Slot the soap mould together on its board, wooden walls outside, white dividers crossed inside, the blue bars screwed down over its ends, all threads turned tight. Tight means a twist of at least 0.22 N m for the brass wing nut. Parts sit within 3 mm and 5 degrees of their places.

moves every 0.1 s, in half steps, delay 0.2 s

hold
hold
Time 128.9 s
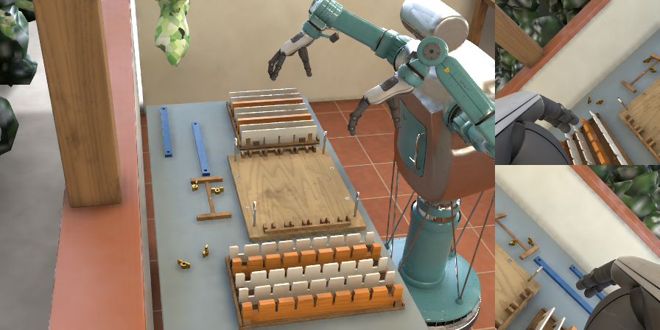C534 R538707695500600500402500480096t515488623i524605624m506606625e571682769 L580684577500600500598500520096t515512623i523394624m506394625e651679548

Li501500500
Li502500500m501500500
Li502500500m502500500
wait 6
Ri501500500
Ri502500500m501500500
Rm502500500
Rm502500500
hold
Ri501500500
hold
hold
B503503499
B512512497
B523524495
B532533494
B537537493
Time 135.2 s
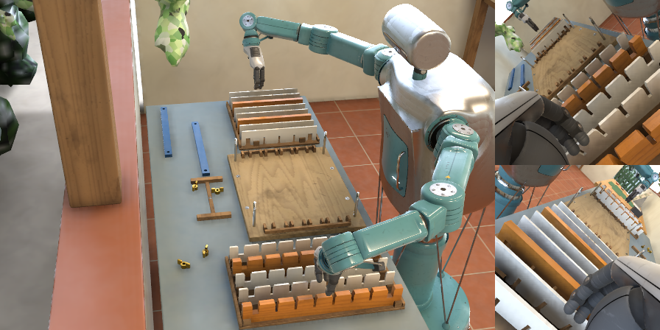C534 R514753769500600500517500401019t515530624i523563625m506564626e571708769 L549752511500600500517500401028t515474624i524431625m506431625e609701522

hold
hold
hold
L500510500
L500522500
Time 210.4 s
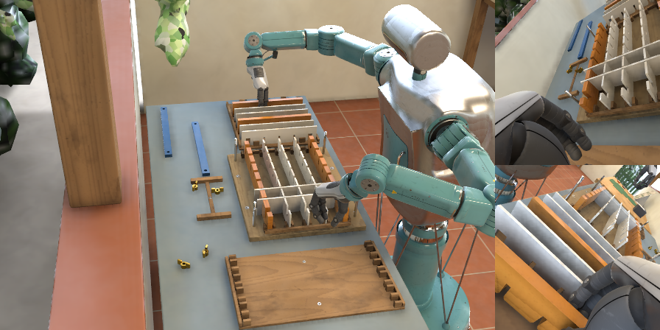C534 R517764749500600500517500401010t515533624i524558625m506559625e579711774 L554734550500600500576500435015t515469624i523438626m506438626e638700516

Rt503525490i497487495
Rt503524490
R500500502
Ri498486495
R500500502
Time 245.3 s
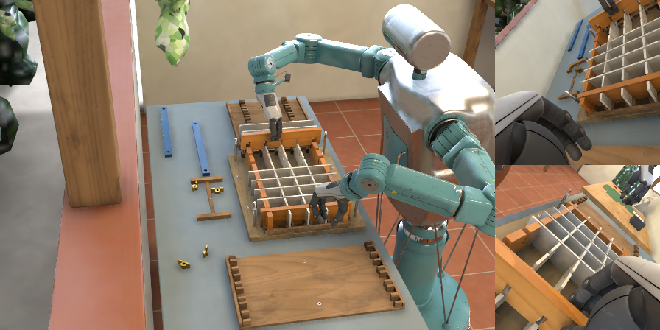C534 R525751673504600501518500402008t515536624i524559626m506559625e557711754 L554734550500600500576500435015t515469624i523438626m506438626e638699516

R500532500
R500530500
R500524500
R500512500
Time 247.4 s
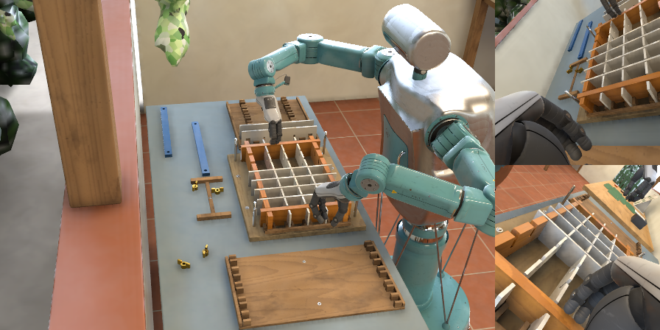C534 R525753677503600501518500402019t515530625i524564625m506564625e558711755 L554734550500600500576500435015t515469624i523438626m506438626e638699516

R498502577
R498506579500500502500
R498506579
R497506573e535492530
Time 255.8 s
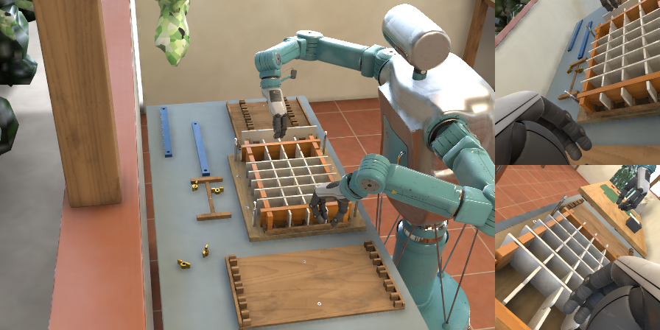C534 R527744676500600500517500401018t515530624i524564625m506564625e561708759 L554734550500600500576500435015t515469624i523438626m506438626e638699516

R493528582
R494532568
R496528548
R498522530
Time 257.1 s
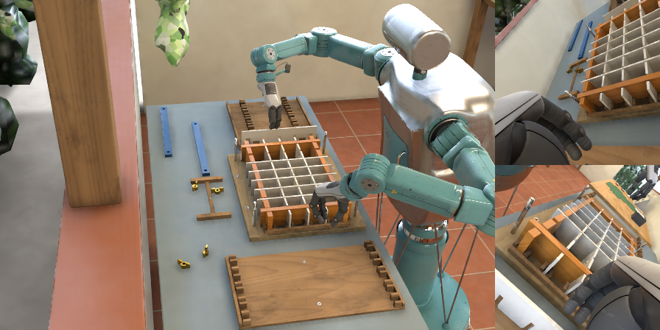C534 R526756700500600500517500401018t515530624i524564625m506564625e572712769 L554734550500600500576500435015t515469624i523438626m506438626e638699516

R500530502i500495500m500495500
R500516500t500504500i500495500m500494500
Rt500504500i500495500m500494500
Rt500504500i500495500m500494500
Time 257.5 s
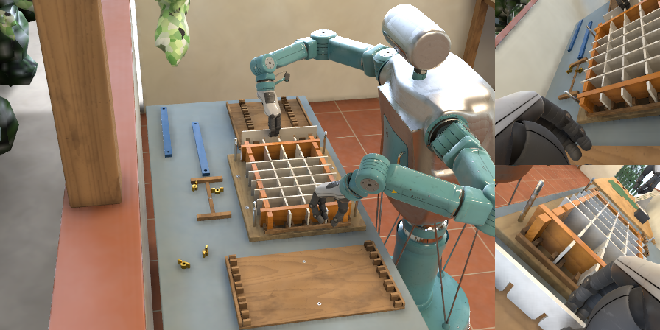C534 R526763700501600500517500401010t515534624i524560625m507560626e572714769 L554734550500600500576500435015t515469624i523438626m506438626e638699516

Rt500504500i500494500m500494500
Rt500503499i499498499m500497498
Rt501510496i498496497m499495496
Rt502518493i498493497m499492495
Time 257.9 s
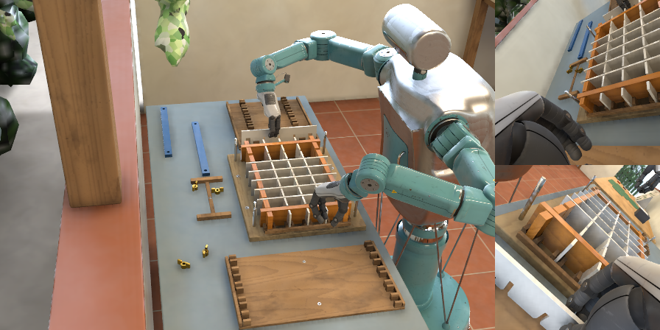C534 R526763700500600500517500401002t515537625i525554626m507554626e572714769 L554734550500600500576500435015t515469624i523438626m506438626e638699516

Rt502519492i498492496m499491495
R500500500t502518493
R500496500
R500488500i498491497
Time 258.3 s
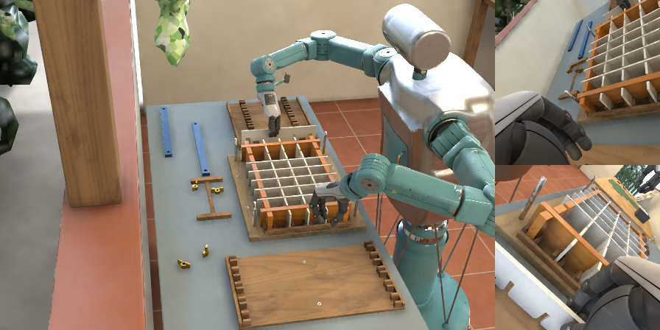C534 R526764700500600500517500401000t515539624i524554625m507554625e572714769 L554734550500600500576500435015t515469624i523438626m506438626e638699516

R500470500
R500448500
R501428496e496472499
R501416486
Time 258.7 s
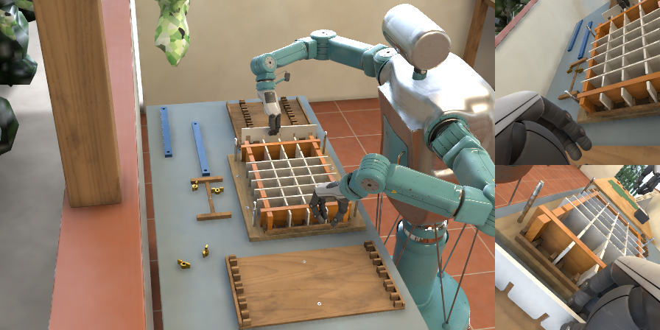C534 R526761700500600500517500401000t515539624i524554625m507554625e572713769 L554734550500600500576500435015t515469624i523438626m506438626e638699516

R501416467
R501426445500500500500
R502444425
R505464411500500502500
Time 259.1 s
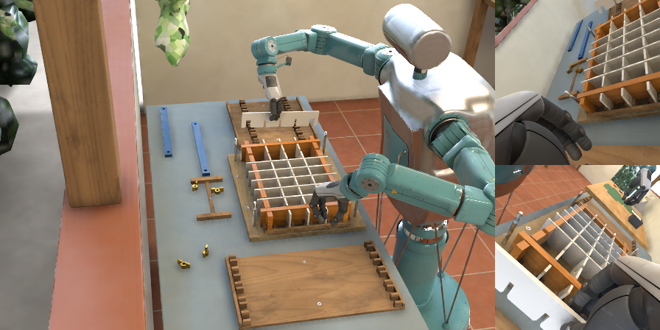C534 R526742696500600500517500401000t515539624i524554625m507554625e567707766 L554734550500600500576500435015t515469624i523438626m506438626e638699516

R504484405e457486452
R505500401
R503516407
R504532421
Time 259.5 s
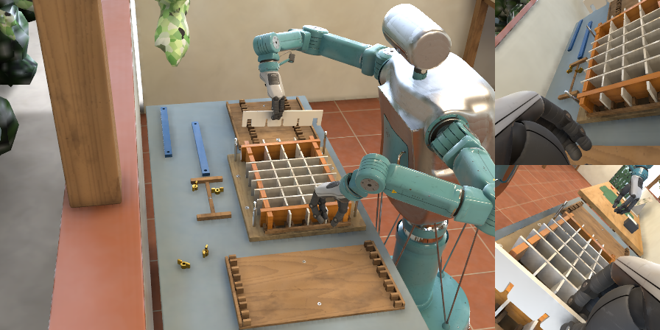C534 R527736679499600500517501401000t515539624i524554625m507554625e560705758 L554734550500600500576500435015t515469624i523438626m506438626e638699516

R503536446
R500532469498500502500
R499520485
R501510496
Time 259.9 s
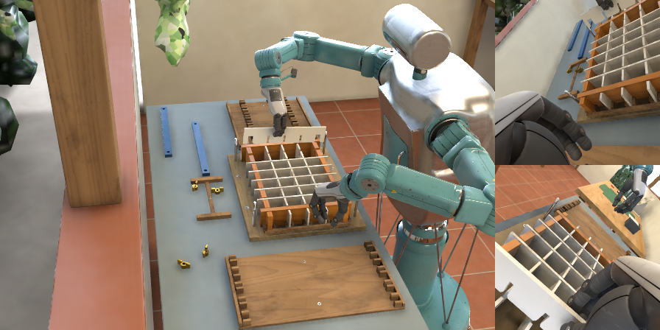C534 R527741663500600501517501401000t515539624i524554625m507554625e553706748 L554734550500600500576500435015t515469624i523438626m506438626e638699516

hold
hold
hold
R500504500499500496500
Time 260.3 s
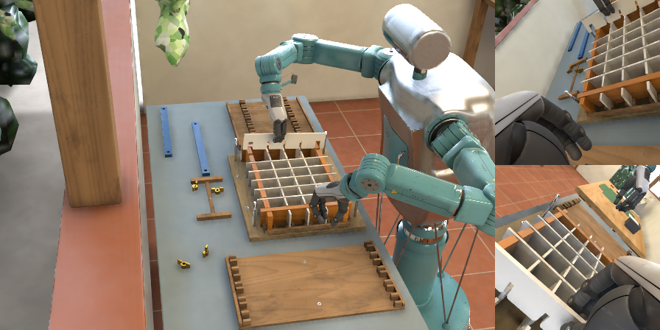C534 R527744661499600500517500401000t515539624i524554625m507554625e553708747 L554734550500600500576500435015t515469624i523438626m506438626e638699516

R498510500500498492500
R498516500500498492500
R500522500499498494500
R500530500
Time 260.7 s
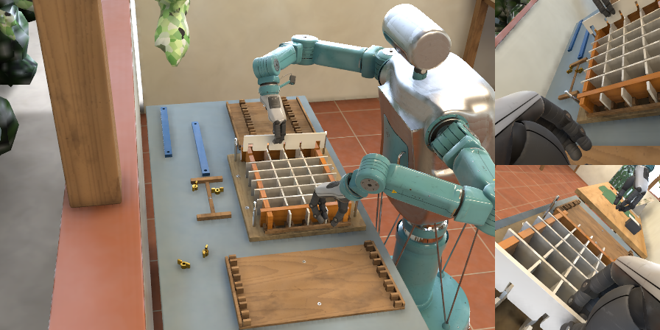C534 R527746661502600499518499402000t515539624i524554625m507554625e552709746 L554734550500600500576500435015t515469624i523438626m506438626e638699516

R500536500e502510502
R500534500
R500530500
R500532500
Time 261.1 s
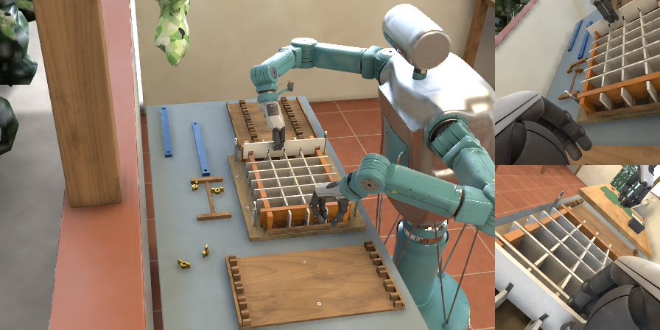C534 R527753661504600499518498402000t515539624i524554625m507554625e552712746 L554734550500600500576500435015t515469624i523438626m506438626e638699516

R500532500
R500530500
R500524500
R500514500
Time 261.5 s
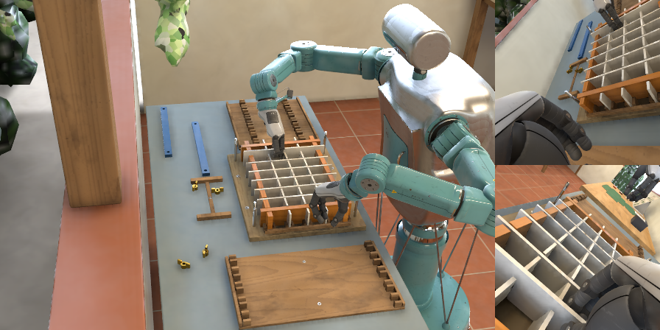C534 R527759661504600499518498402000t515539624i524554625m507554625e553714746 L554734550500600500576500435015t515469624i523438626m506438626e638699516

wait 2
Rt500509497i499496498m499495498
R500498500t500501500i500499500m500499500
Rt500499500i500501500m500501500
Rt500499500i500502500m500502500
Rt500498499m500502499
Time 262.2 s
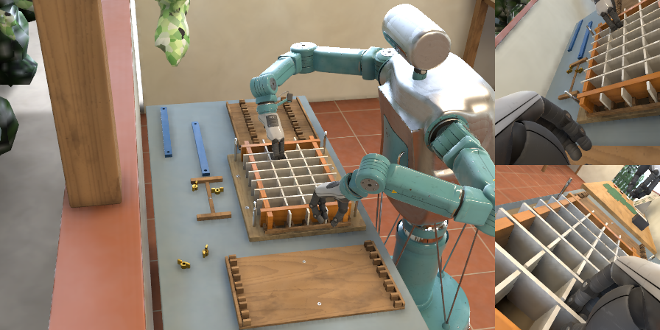C534 R527761661504600499518498402002t515538624i524555626m507554626e553716746 L554734550500600500576500435015t515469624i523438626m506438626e638699516

R500498500t500498500i500503500m500503500
R500486500t500494500i500506500m500506500
R500470502500502500500t500497500i500504500m500504500
R493452505500506500500t500492500i500508500m500508500
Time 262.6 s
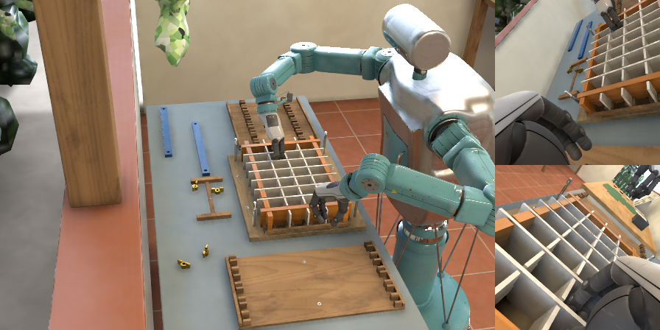C534 R527761661504600499518498402007t515535624i524557625m507557625e553716746 L554734550500600500576500435015t515469624i523438626m506438626e638699516

R486442507500512500500t500488500i500511500m500511500
R475442513500522500500i500511500m500511500e502464509
R463448519500530500500
R454458525500536500500
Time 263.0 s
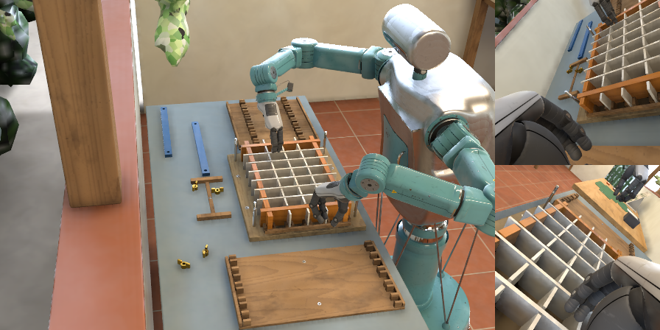C534 R524749662504600499509498400032t515523624i524570625m507570625e553710747 L554734550500600500576500435015t515469624i523438626m506438626e638699516

R449472528500538500500
R445484529502540502500
R443492529502540502500
R440496530500540502500
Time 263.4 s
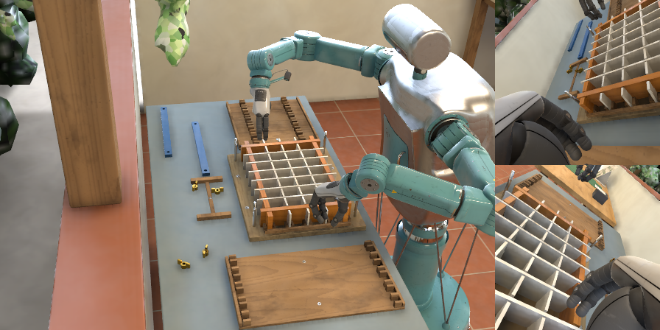C534 R515743667504600498486498401037t515521624i524573625m507573625e554706750 L554734550500600500576500435015t515469624i523438626m506438626e638699516

R440500532500538500500
R440500532502540500500
R440500530502540502500e500486500
R440500530502540502500
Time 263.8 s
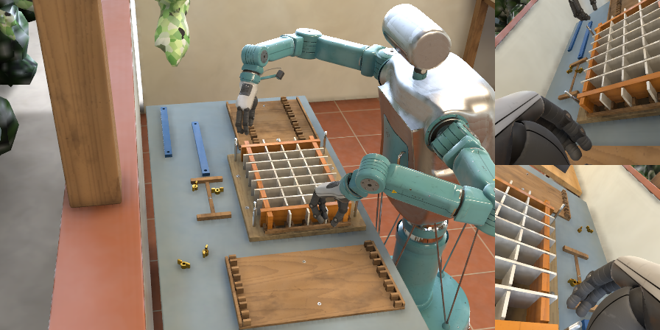C534 R503742674503600497458499409037t515521624i524573625m507573625e555705751 L554734550500600500576500435015t515469624i523438626m506438626e638699516

R440500532502540502500
R442504531502538500500
R443506529502538502500
R445514527502540502500
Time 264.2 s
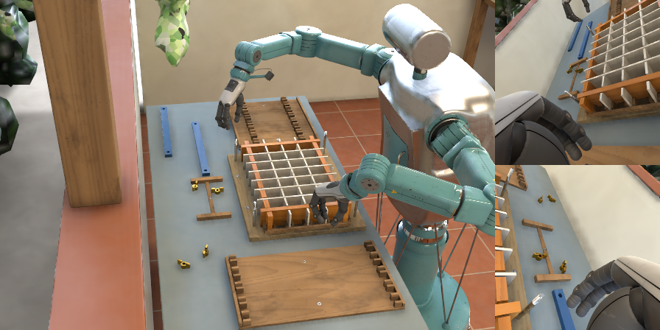C534 R490742681502600498433500426037t515521624i524573625m507573625e555703751 L554734550500600500576500435015t515469624i523438626m506438626e638699516

R447524528502540502500
R449534526502540500500
R452538525502540500500
R454542525502538500500
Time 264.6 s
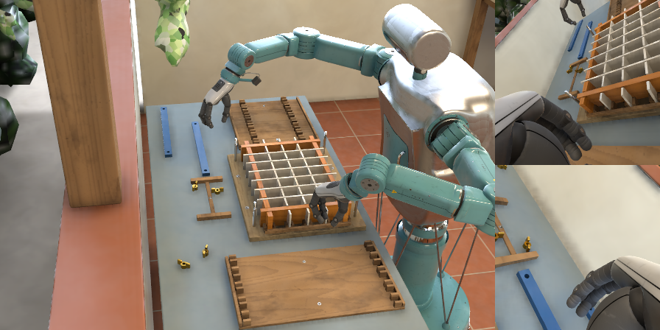C534 R477747687501600499413500451037t515521624i524573625m507573625e552704747 L554734550500600500576500435015t515469624i523438626m506438626e638699516

R454544523502536502500e487508475
R461548518502532502500
R470548514502524500500
R484544509500514500500
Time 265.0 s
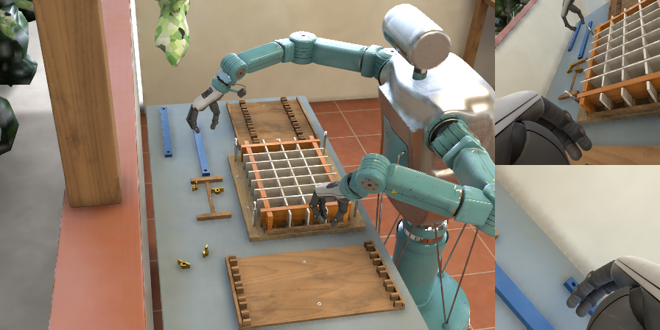C534 R468755691500600499404500473037t515521624i524573625m507573625e550705743 L554734550500600500576500435015t515469624i523438626m506438626e638699516

R493532505500508502500
R498518502
hold
hold
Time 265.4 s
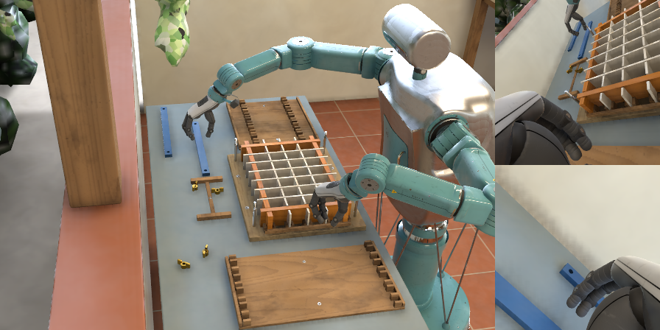C534 R465763693500600500401500483037t515521624i524573625m507573625e549709739 L554734550500600500576500435015t515469624i523438626m506438626e638699516

hold
R500512498
R500524498
R500534500
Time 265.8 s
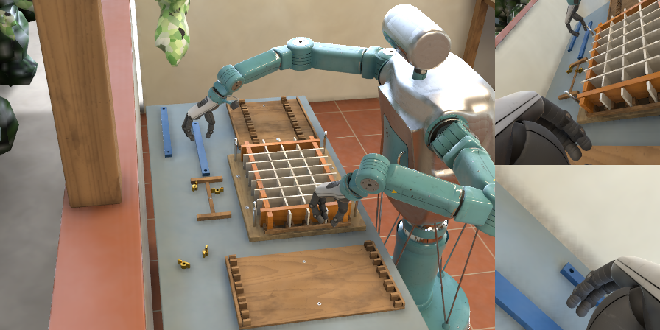C534 R465763693500600500401500483037t515521624i524573625m507573625e549709739 L554734550500600500576500435015t515469624i523438626m506438626e638699516

R500534500t500502500i500497500m499497500
R502532500t500505500i500495500m499495500
R500524500i500495500
Ri500495500m500495500
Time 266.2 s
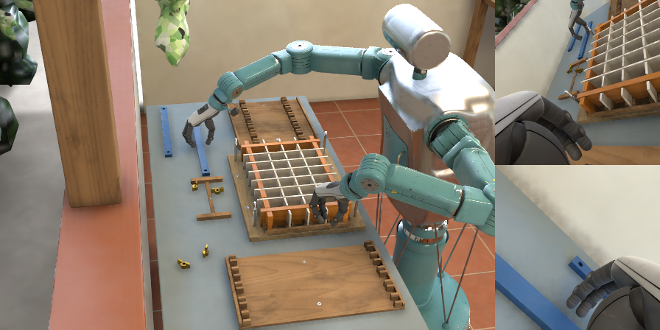C534 R465770693500600500402500483035t515522624i524571625m506571625e549712739 L554734550500600500576500435015t515469624i523438626m506438626e638699516

R500504500t500503500i500495500m500495500
Ri500495500m500495500
Rt500503500i500495500m500495500
Rt500503500i500494500m500495500
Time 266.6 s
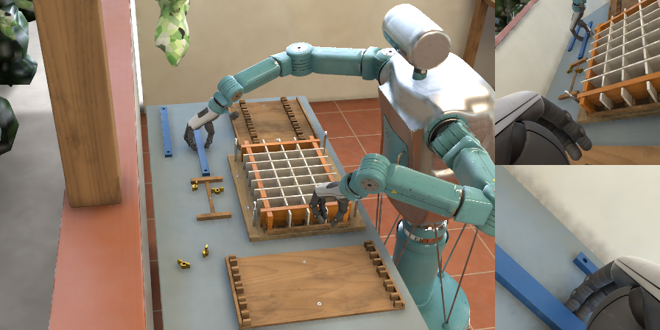C534 R465773693500600500402500483024t515526624i524565626m506565625e549714738 L554734550500600500576500435015t515469624i523438626m506438626e638699516

Rt501508498i499496498m500497498
Rt502518495i499493497m500493496
Rt503526491i498489496m500490495
Ri498489496
R500494500i498487496m499488496 L501500494
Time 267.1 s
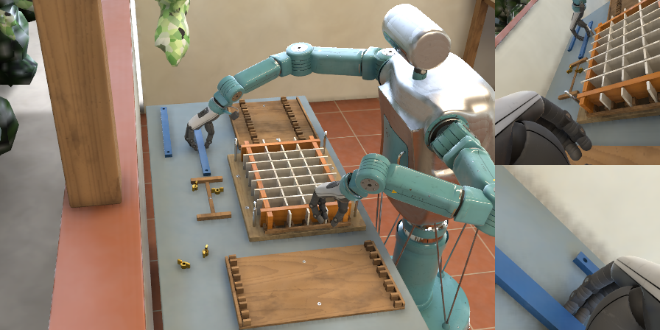C534 R465773693500600500402500483020t515528624i524562625m506562625e549714738 L554734550500600500576500435015t515469624i523438626m506438626e638699516

R500486500t502524492m499488495 L503500486
R500466500 L505500475
R500442500e499468506 L506500462
R500418498e497456503 L506500460
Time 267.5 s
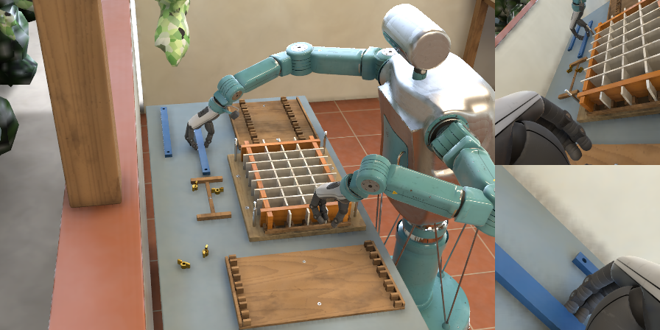C534 R465771693500600500402500483018t515529624i524562625m507562625e549712739 L554734548500600500576500435015t515469624i523438626m506438626e639700516

R504402493500496498500e500452502 L505500466
R514402483500490498500 L505500478
R528414465500482500500
R545438444500474500500
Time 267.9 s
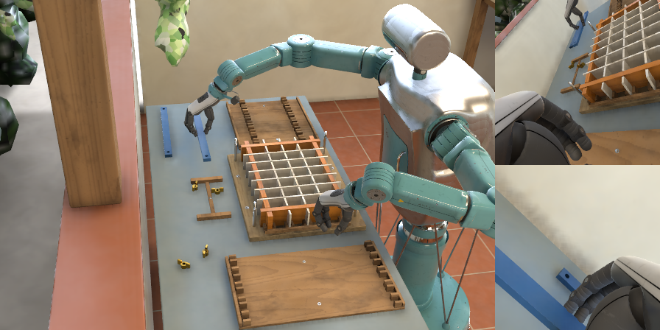C534 R466753692500600500402500481018t515529624i524562625m507562625e549703740 L555734541500600500576500435015t515469624i523438626m506438626e641701516

R558464428500466500500
R564484418500462500500
R567494414500460500500e497494493
R572498413500460498500e495494487
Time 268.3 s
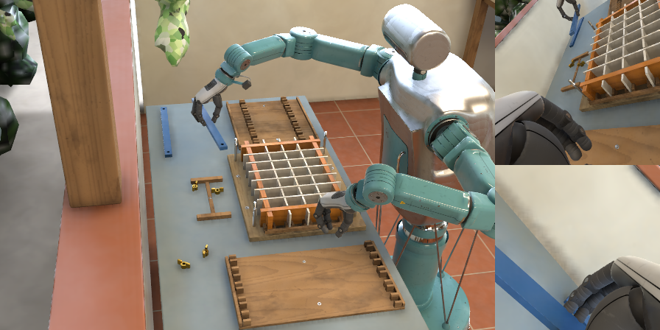C534 R474742682500600500407500464018t515529624i524562625m507562625e550700741 L555734540500600500576500435015t515469624i523438626m506438626e641701516

R572498411498460498500e494498482
R570500411498460498500e491502476
R570500413500462500500e488502469
R570500411500462500500e489502467
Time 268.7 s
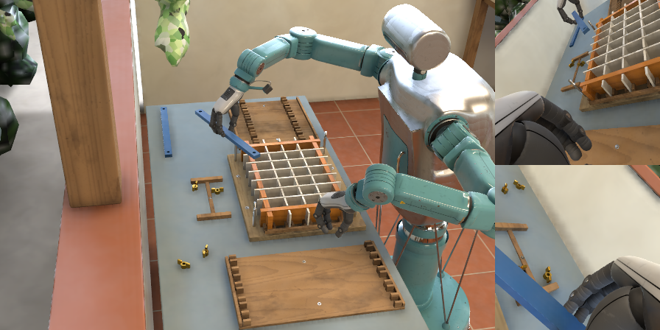C534 R489742663500600500421500439018t515529624i524562625m507562625e549700738 L555734540500600500576500435015t515469624i523438626m506438626e641701516

R570500411500462500500e486502458
R570500413500460498500e486502450
R572500413498460498500e488502448
R572498413498462500500
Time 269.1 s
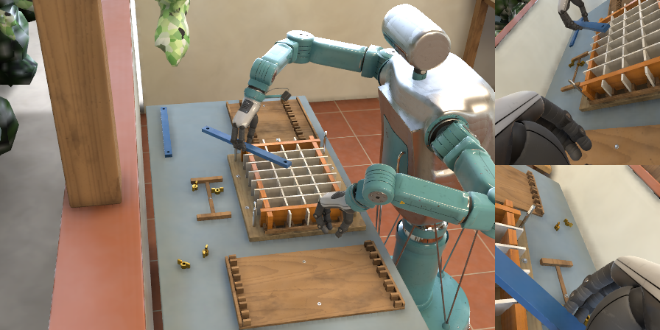C534 R504742645500600500441500419018t515529624i524562625m507562625e546700731 L555734540500600500576500435015t515469624i523438626m506438626e641701516

R572500411500462500500
R570500411500460500500
R570500413498460500500
R570498413498462500500
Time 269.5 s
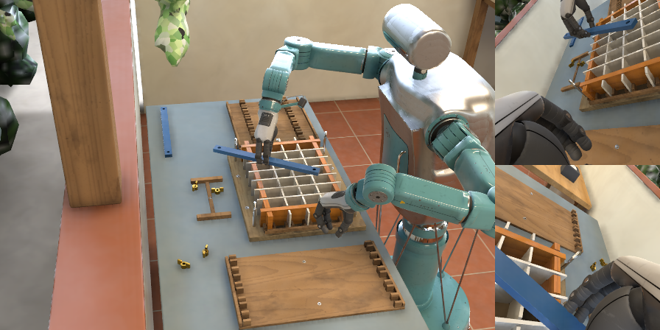C534 R519742626500600500466500406018t515529624i524562625m507562625e544700718 L555734540500600500576500435015t515469624i523438626m506438626e641701516

R570500413500462500500e505502419
R567502416500462500500e510502416
R561506423500466500500e513508419
R550510439500474500500e514508435
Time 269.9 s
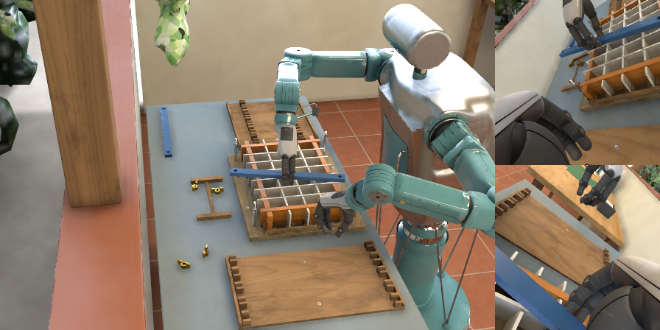C534 R536742605500600500498500400018t515529624i524562625m507562625e544702697 L555734540500600500576500435015t515469624i523438626m506438626e641701516

R533510460498482500500e511502459
R517506479498490500500e506496481
hold
hold
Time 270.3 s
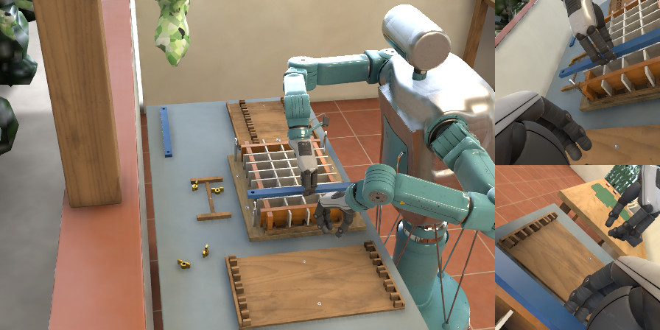C534 R545744594500600500515500401018t515529624i524562625m507562625e546703688 L555734540500600500576500435015t515469624i523438626m506438626e641701516

hold
hold
R500504498498500500500
R500508498
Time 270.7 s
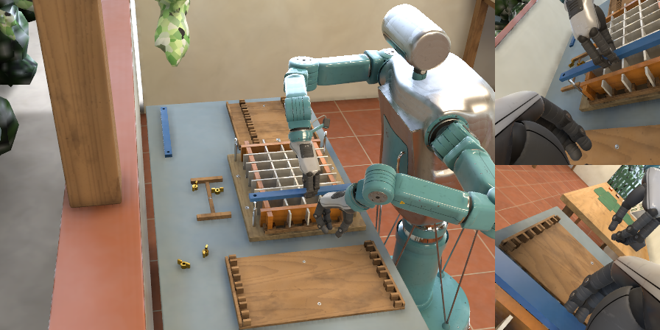C534 R545744593500600500517500401018t515529624i524562625m507562625e547703687 L555734540500600500576500435015t515469624i523438626m506438626e641701516

R500510500498502500500
R500510500
R500510500
R500510498
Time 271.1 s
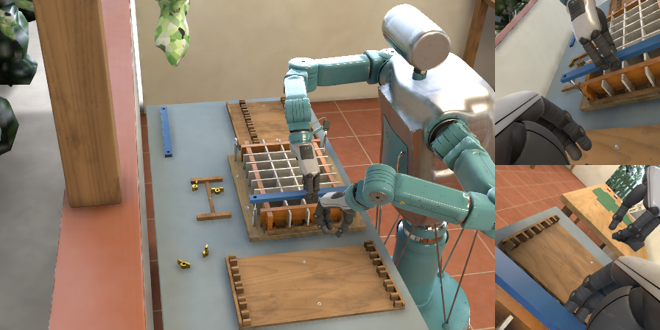C534 R545746593501600499516499401018t515529624i524562625m507562625e546704688 L555734540500600500576500435015t515469624i523438626m506438626e641701516

R500508498
R500506500t503525492i498488496
R500504500
hold
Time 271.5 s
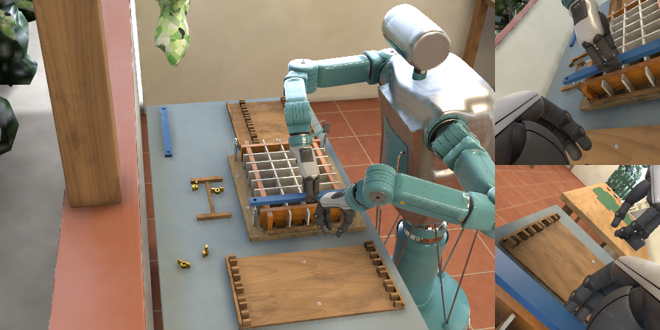C534 R545748593501600499516499401018t515529624i524562625m507562625e546705688 L555734540500600500576500435015t515469624i523438626m506438626e641701516

hold
hold
R500510500
R500520500
R500520500
